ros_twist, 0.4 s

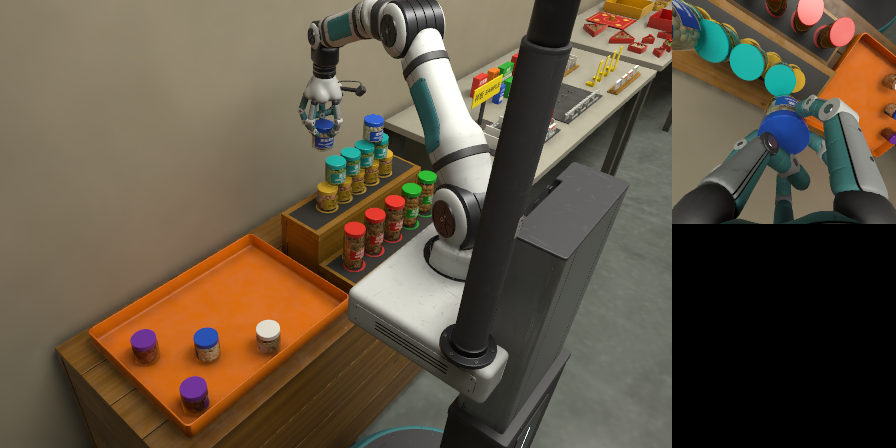R 646 -265 398, 0 0 -100, 44 90 0, 49, tips 0 28 100, 34 -11 148, 21 28 146, -21 27 147, -33 -12 148. Base. Camera -273 795 1141, 50 -62 -61, -76 -65 4

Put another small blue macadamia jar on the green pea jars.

twist: {linear: {x: -0.064, y: -0.234, z: 0.041}, angular: {x: 0.00, y: -0.01, z: 0.59}}
gripper: {position: 0.034}
thumb: {thumb_x: 0.000, thumb_y: 0.000, thumb_z: 0.000}
index: {index_x: 0.000, index_y: 0.000, index_z: 0.000}
middle: {middle_x: 0.000, middle_y: 0.000, middle_z: 0.000}
ring: {ring_x: 0.000, ring_y: 0.000, ring_z: 0.000}
little: {little_x: 0.000, little_y: 0.000, little_z: 0.000}
cmd_vel: {linear: {x: 0.000, y: 0.000}, angular: {z: 0.000}}
